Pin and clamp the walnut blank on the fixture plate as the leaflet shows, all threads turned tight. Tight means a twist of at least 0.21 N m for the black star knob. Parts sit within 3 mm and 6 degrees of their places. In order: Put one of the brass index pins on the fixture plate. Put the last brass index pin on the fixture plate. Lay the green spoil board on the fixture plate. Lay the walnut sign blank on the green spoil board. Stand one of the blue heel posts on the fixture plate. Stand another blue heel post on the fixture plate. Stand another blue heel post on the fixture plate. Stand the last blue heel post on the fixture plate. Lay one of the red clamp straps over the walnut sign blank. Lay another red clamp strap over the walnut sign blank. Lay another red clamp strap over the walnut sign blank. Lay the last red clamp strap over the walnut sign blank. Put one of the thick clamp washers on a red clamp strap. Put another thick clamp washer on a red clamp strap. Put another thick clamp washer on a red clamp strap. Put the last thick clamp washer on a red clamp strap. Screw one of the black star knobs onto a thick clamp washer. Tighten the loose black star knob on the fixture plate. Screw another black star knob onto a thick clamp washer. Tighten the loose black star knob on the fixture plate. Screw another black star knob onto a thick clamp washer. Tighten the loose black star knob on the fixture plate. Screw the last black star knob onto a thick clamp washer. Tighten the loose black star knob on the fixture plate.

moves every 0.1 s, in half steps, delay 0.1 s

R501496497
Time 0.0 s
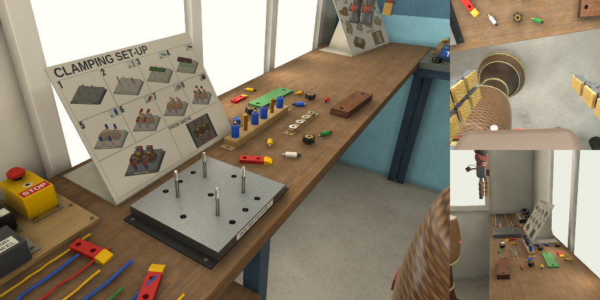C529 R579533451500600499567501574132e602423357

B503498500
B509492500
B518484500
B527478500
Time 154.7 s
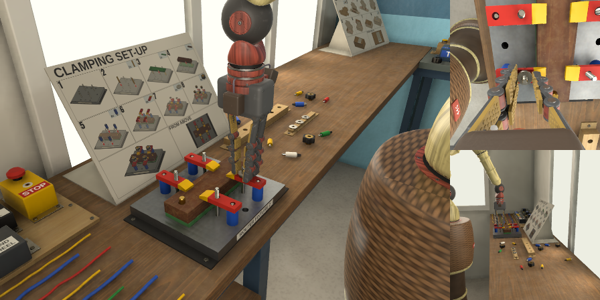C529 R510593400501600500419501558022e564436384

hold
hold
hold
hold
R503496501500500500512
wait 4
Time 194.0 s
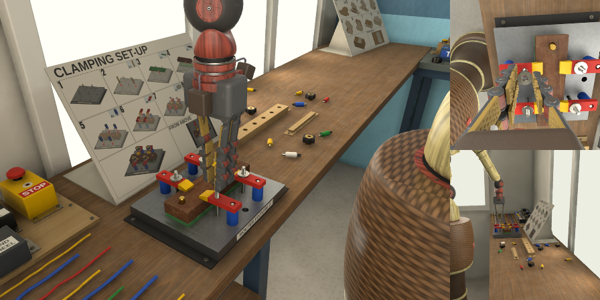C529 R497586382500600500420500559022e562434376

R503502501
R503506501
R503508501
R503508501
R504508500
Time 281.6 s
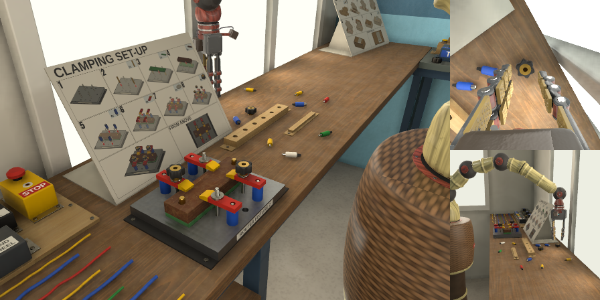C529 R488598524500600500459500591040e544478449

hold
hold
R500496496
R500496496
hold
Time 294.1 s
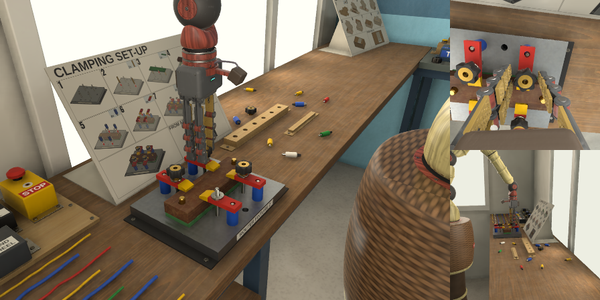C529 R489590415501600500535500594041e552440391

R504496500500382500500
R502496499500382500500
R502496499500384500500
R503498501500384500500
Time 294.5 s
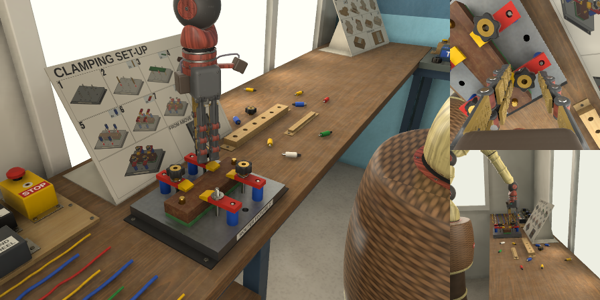C529 R489590415501600500452501587041e552440391

R503496501500382500500
R503496501500382500500
R502496499500382500500
R504498498501382502500
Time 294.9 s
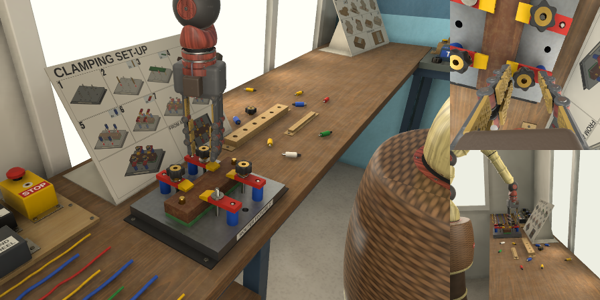C529 R489590415501600500402501520041e552440391

R504498500501382502500
R504496500500384500480
R503496501500396500500
R500496500500416500500
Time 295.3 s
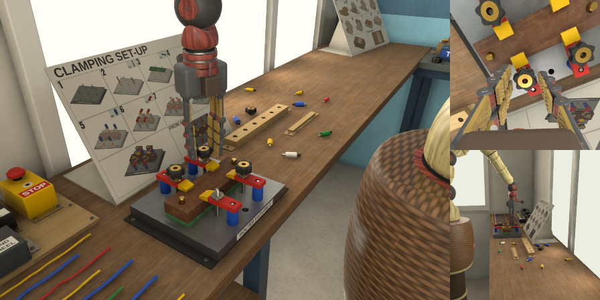C529 R489590415500600500420500440041e552440391

R503496501500450500500
hold
hold
hold
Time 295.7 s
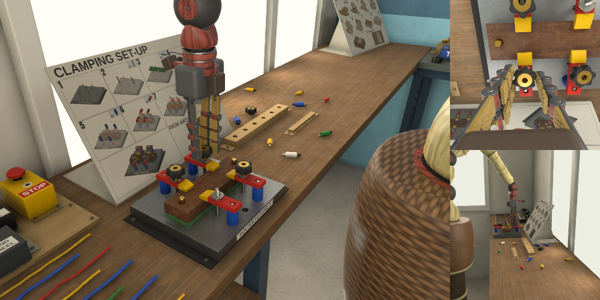C529 R489590415500600500442500418032e552440391

hold
hold
R504498500500534500500
R504498500500570500500
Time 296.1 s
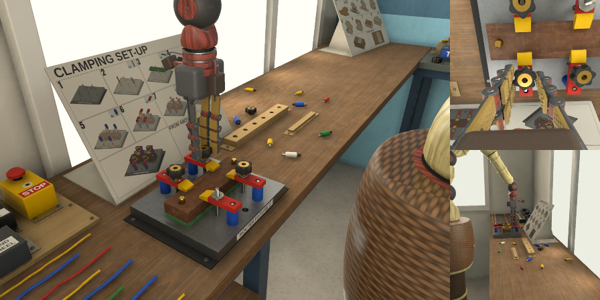C529 R489590415500600500435500424031e552440391

R504498500500596500500
R504498498500610500500
R504498498500616500500
R502498499498618501500
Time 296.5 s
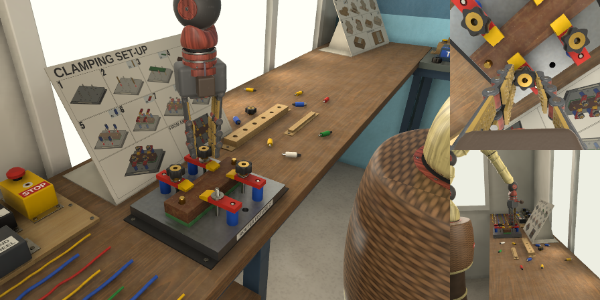C529 R489590415501600500402501480031e552440391

R502498499500618500500
R502498499500618500500
R501498497501618502500
R499498498501618502500
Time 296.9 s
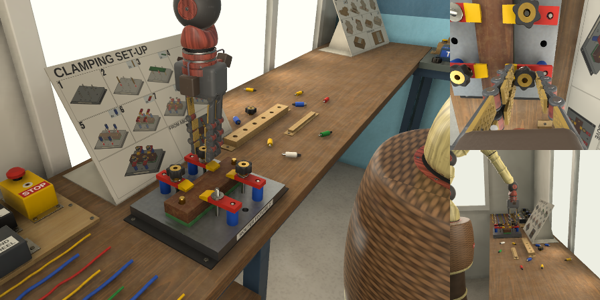C529 R489590415501600500421501561031e552440391

R499498498501618502500
R500498500501618502500
R498498501501618502500
R498498501501618502500
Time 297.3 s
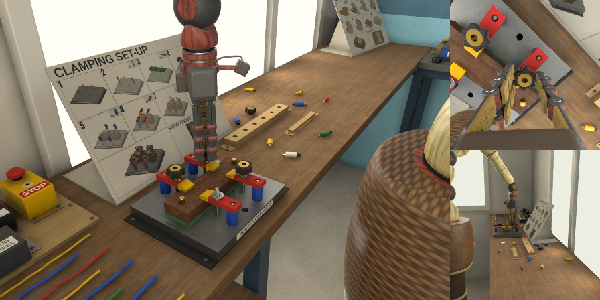C529 R489590415502600499506501600031e552441391

R498498501501618502500
R498498501501618502500
R499498503503618501500
R499498503503618501500
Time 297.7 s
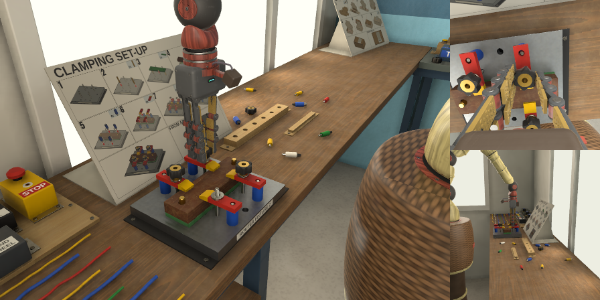C529 R489590414501600499580500560031e552441391

R499498503503618501500
R499498503503618501500
R500498504502618499500
R500498504502618499500
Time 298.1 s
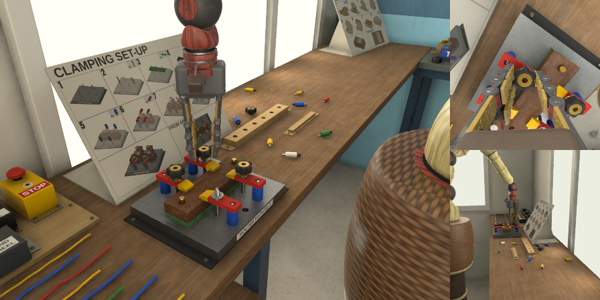C529 R489590414500600499599499489031e552440391

R502498504502618499500
R502498504500618500500
R502498504500618500500
R503498503500616500510
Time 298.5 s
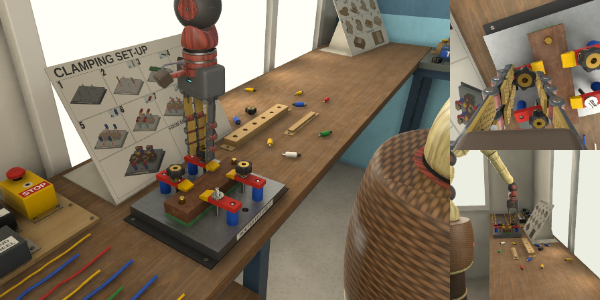C529 R489591414500600499556499417031e552440391

R503498503500604500500
R503498503500584500500
R503498503500550500500
R503496501500514500500
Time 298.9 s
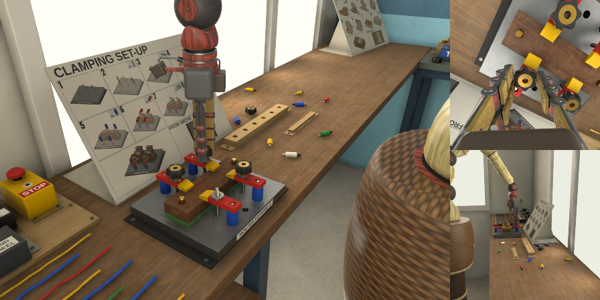C529 R489591415500600500490500400037e552440391

R504496498500468500500
R503496497500432500500
R502496499500406500500
R503496501500390500500
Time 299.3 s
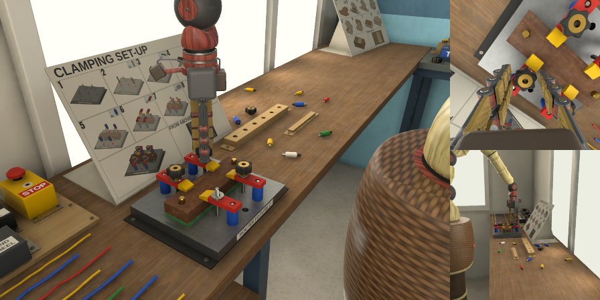C529 R489591415500600499520499402041e552440391

R503496501500384500500
R503498501500382500500
R503496501500382500500
R504496500500382500500
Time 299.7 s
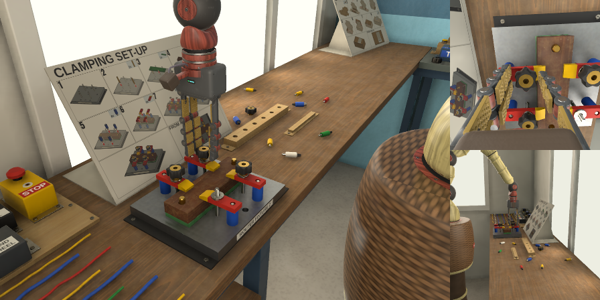C529 R489591415501600500587499450041e552441391

R504496498500382500500
R502498499500382500500
R503498501500382500500
R503496501500382500500
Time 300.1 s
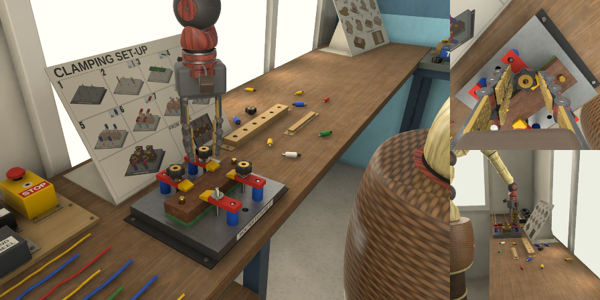C529 R489591415501600500594499534041e552440391

R503496501500384500500
R503496501500384500500
R504498500500382500500
R504498498500382500500
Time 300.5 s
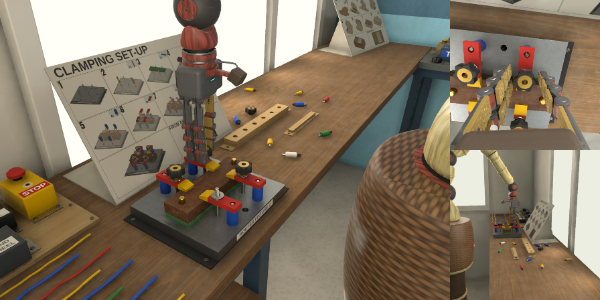C529 R489591415501600500535500594041e552440391

R502496499500382500500
R503496501500382500500
R503496501500382500500
R503498501500382500500
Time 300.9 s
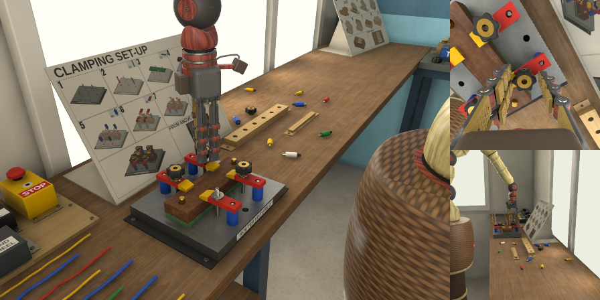C529 R489591415501600500451501587041e552440391

R502496499500382500500
R502496499500382500500
R502496499500382500500
R503498501500382500500
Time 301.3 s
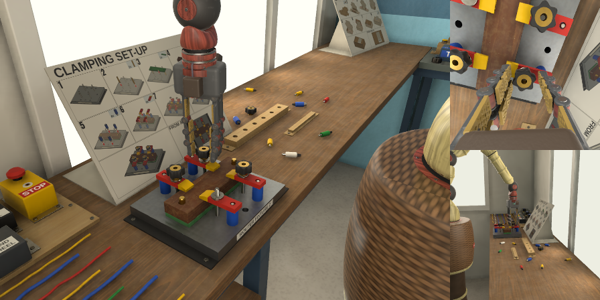C529 R489591415501600500400501509041e552440391

R504496500500382500500
R504496500500386500480
R503496501501398502500
R502498499501416502500
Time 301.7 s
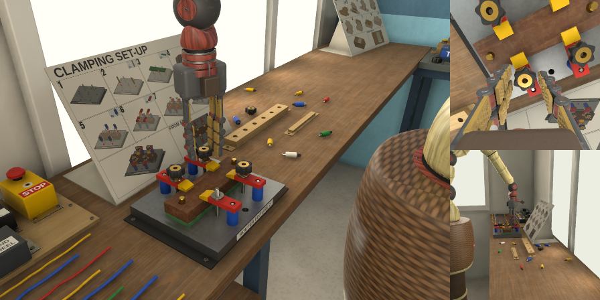C529 R489591415501600500426500433041e552440391

R502496499500450500500
hold
R503496501
R503496501500500500500
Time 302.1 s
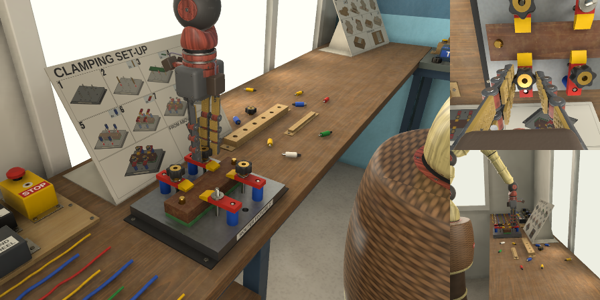C529 R489591415501600500442500418032e552440391

hold
hold
R503496501500534500500
R503496501500570500500
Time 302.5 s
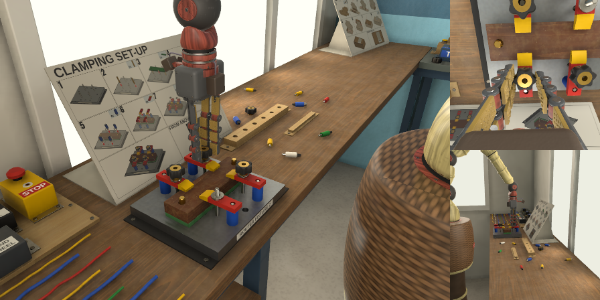C529 R489591415501600500435500424031e552440391

R503496501501596502500
R503496501501610502500
R503496501500616500500
R502496499500618500500
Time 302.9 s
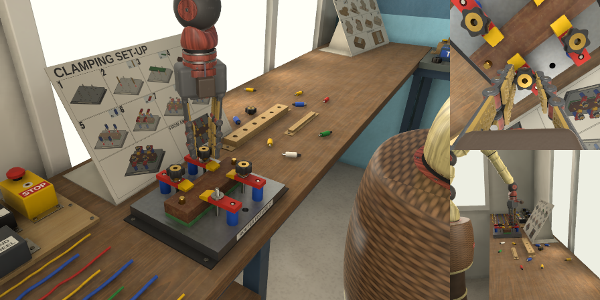C529 R489591415501600500402501479031e552440391

R502496499501618502500
R502496499501618502500
R502496499501618502500
R500496500501618502500
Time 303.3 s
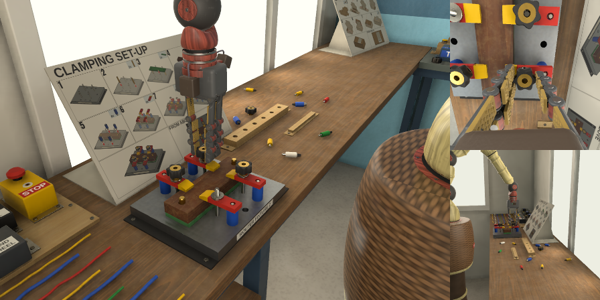C529 R489591415501600500421501561031e552441391

R500496500501618502500
R500496500501618502500
R500496500501618502500
R500496500501618502500
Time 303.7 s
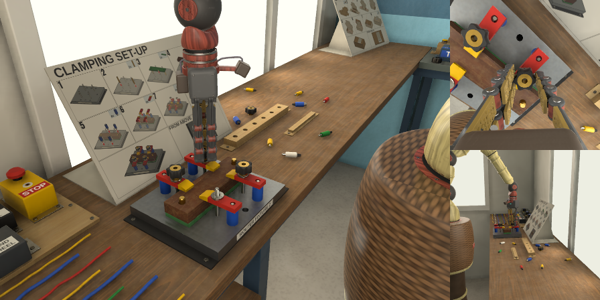C529 R489591415501600499495501600031e552441391

R500496500500618500500
R498496501500618500500
R498496501500618500500
R499496503503618501500
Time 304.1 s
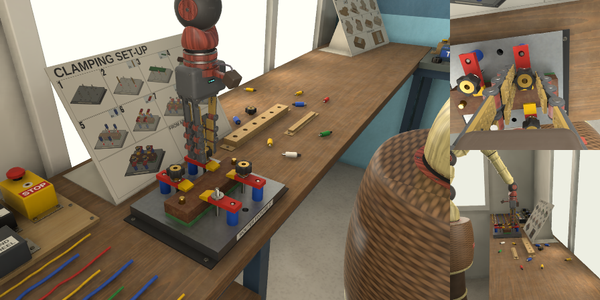C529 R489591415501600499580500560031e552441391

R499496503502616499500
R499496503502618499500
R499496503502618499500
R501496502502618499500
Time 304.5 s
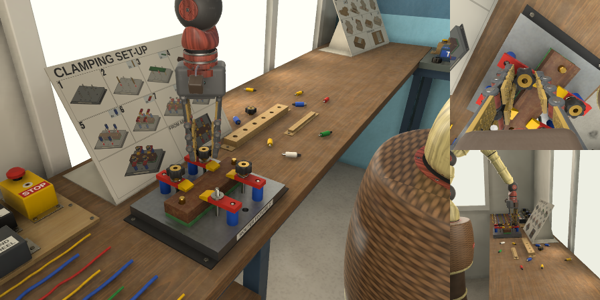C529 R489591414500600499598500478031e552441391

R501496502502618499500
R501496502500618500500
R502496504500618500500
R502496504500614500510
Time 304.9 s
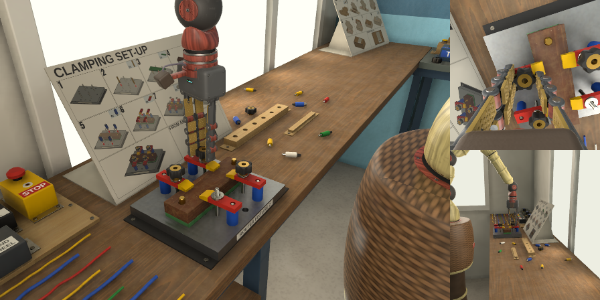C529 R489591414500600499556500417031e552441391

R502496504500602500500
R503496501500584500500
R503496501500550500500
R503496501500514500500
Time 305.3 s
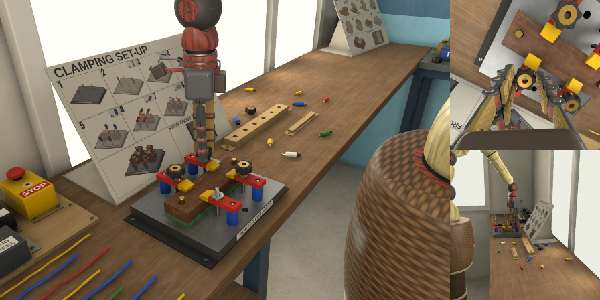C529 R489591415500600500489500401037e552441391

R504496500500470500500
R504498498500434500500
R502498499500406500500
R502498499500390500500
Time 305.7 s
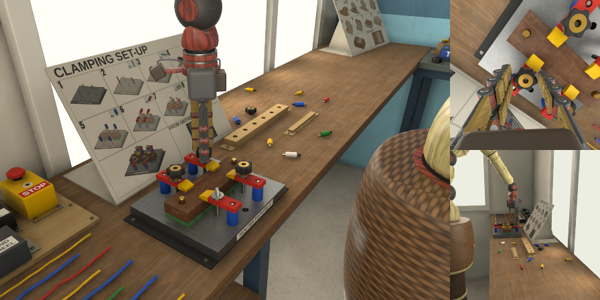C529 R489591415500600500520500402041e552440391

R503496501500382500500
R504496500500382500500
R504496500500382500500
R504496500500382500500
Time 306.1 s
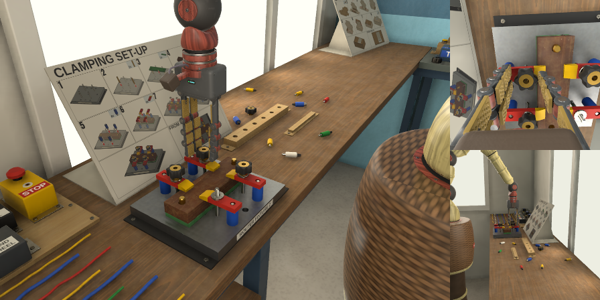C529 R489591415500600500592500460041e552441391

R503496501500382500500
R503498501500382500500
R502498499500382500500
R502496499500382500500
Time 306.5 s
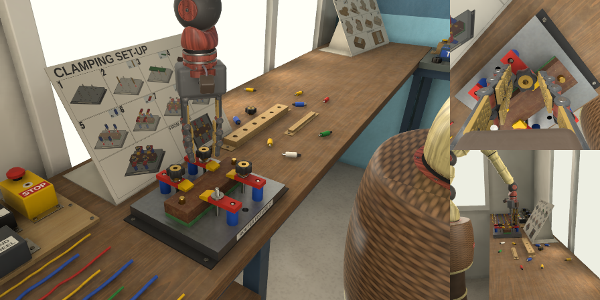C529 R489591415500600499590500544041e552441391

R503496501500382500500
R504496500500382500500
R504498500500384500500
R502496499500384500500
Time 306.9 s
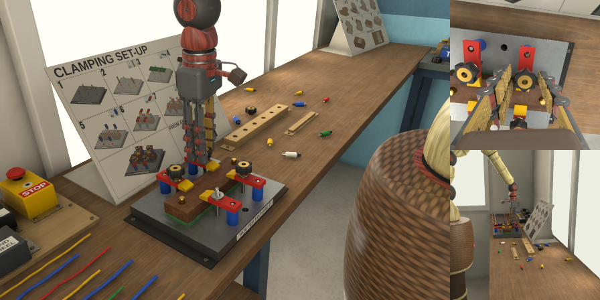C529 R489591415501600499535500594041e552441391

R502496499500382500500
R503496501500382500500
R503498501500382500500
R503498501501382502500
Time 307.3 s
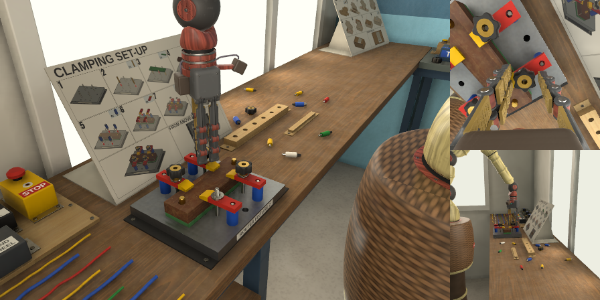C529 R489591415501600500451501587041e552441391

R502496499501382502500
R504496500500382500500
R504496500500382500500
R503498501500382500500
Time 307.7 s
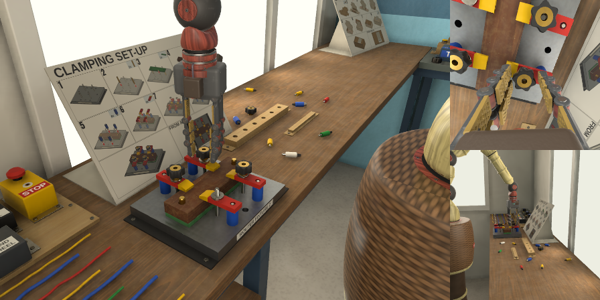C529 R489591415501600500402501519041e552441391

R502496499500382500500
R502496499500386500480
R502496499500398500500
R504498500500414500500
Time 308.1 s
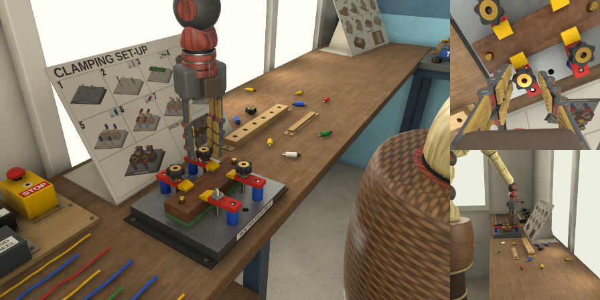C529 R489591415501600500426500433041e552441391

R504496500500450500500
R503496501500482500500
hold
R503496501
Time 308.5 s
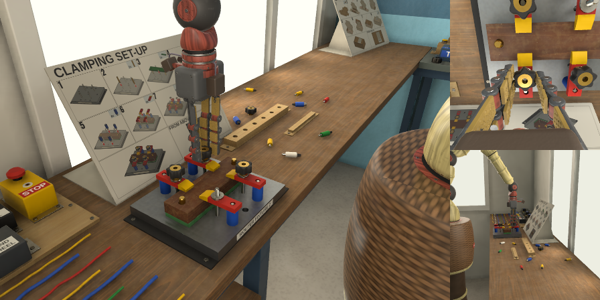C529 R489591415501600500443500418032e552441391

hold
hold
R503496501501534502500
R503496501501570502500
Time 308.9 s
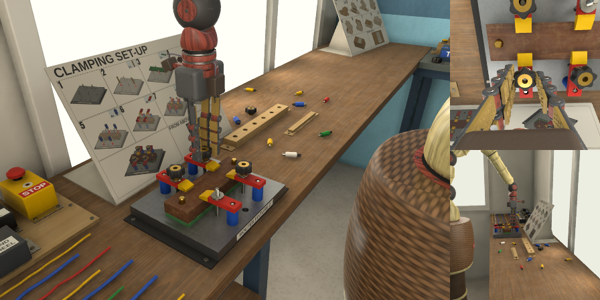C529 R489591415501600500441500419031e552441391

R503496501501596502500
R503496501501610502500
R502496499501616502500
R502496499501618502500
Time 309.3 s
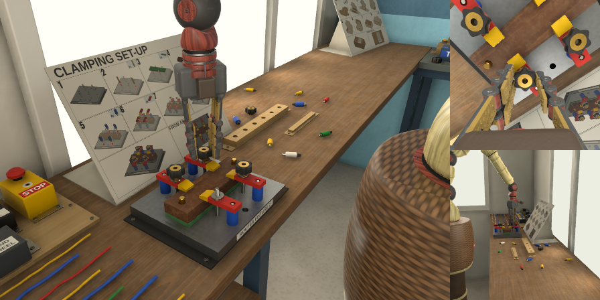C529 R489591415501600500402501479031e552441391

R502496499501618502500
R502496499501618502500
R500496500501618502500
R500496500501618502500
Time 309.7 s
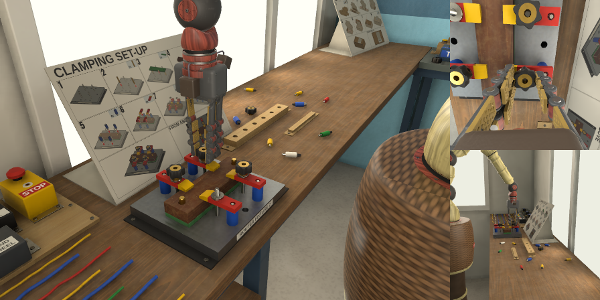C529 R489591415501600499428501569031e552441391

R500496500501618502500
R500496500500618500500
R500496500500618500500
R500496500502618499500
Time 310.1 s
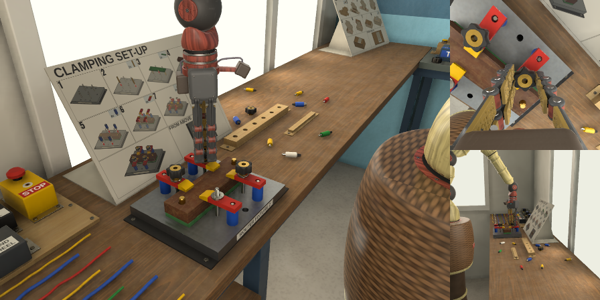C529 R489591415501600499495501600031e552441391

R500496500502618499500
R501496502500618500500
R501496502503618501500
R501496502502618499500
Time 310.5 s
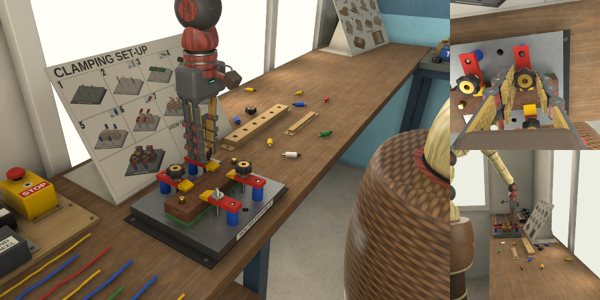C529 R489591415501600499580500560031e552441391

R501496502502618499500
R501496502502618499500
R501496502502618499500
R501496502500618500500
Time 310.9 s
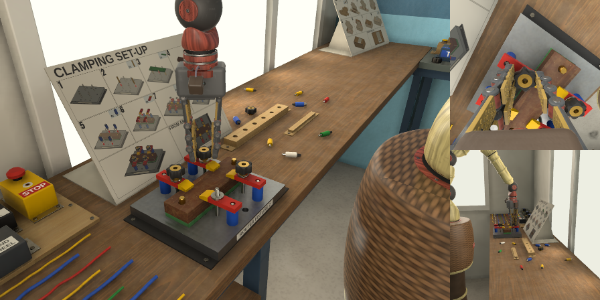C529 R489591414500600499599500489031e552441391

R501496502500618500500
R501496502500618500500
R501496502500618500500
R501496502500614500510
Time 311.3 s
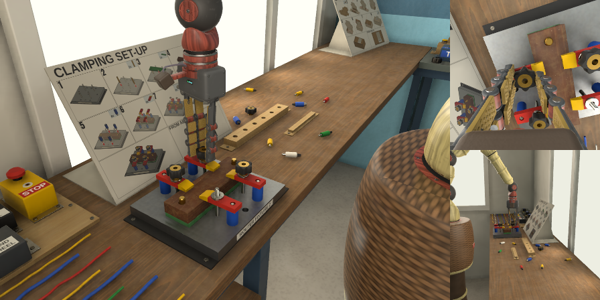C529 R489591415500600500547500412031e552441391

R503496501500602500500
R503496501500586500500
R503496501500552500500
R503496501500512500500
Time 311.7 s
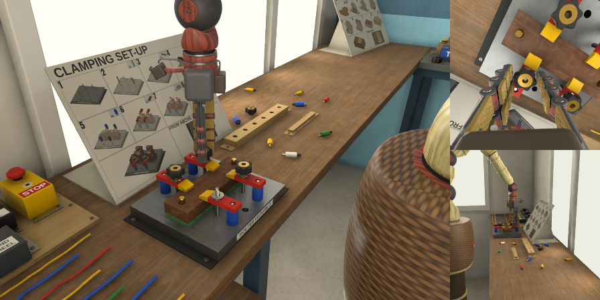C529 R489591415500600500490500400040e552441391

R504498498500468500500
R504498498500432500500
R504498500500404500500
R503496501500388500500
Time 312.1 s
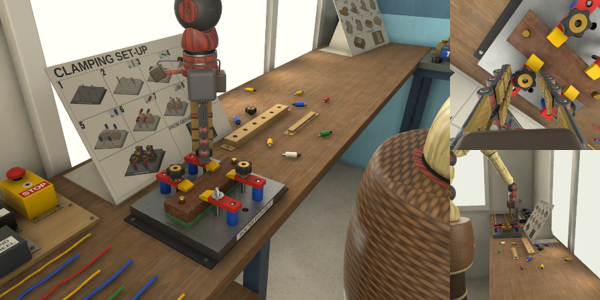C529 R489591415500600500530500405041e552441391

R503496501500382500500
R502496499500380500500
R504498500500380500500
R503496501500380500500
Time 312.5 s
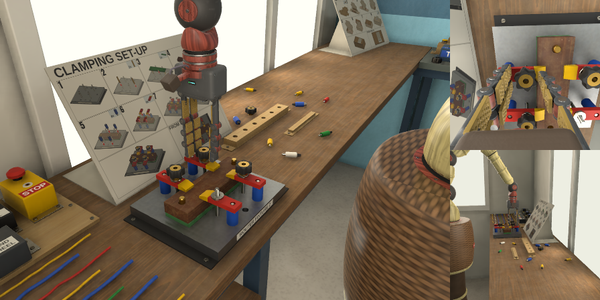C529 R489591415500600500588500452041e552441391

R503496501500380500500
R502496499500380500500
R504498498500380500500
R504498500500382500500
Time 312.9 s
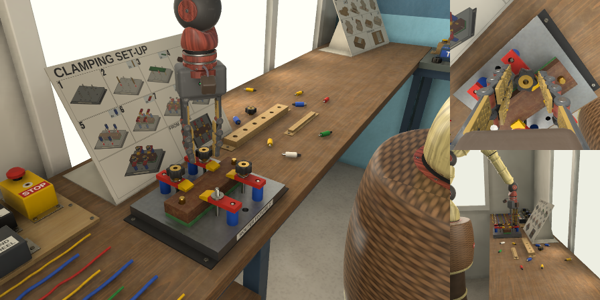C529 R489591415500600499593500537041e552441391

R503496501500382500500
R503496501500380500500
R503496501500380500500
R504498500500382500480
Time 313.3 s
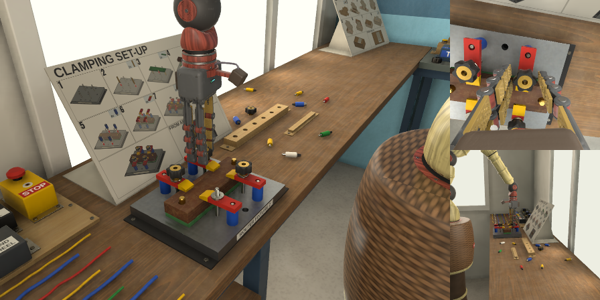C529 R489591415501600499520501598041e552441391

R502496499500394500500
R502496499500414500500
R503496501501450502500
R503498501501482502500
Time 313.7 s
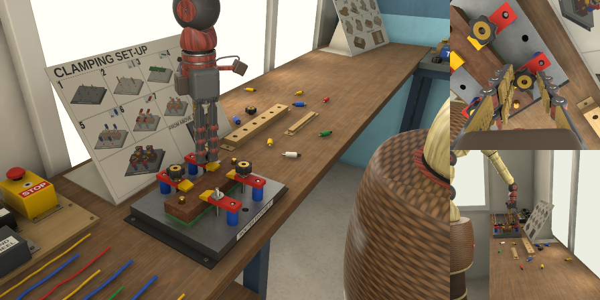C529 R489591415501600499462501592033e552441391

hold
hold
hold
hold
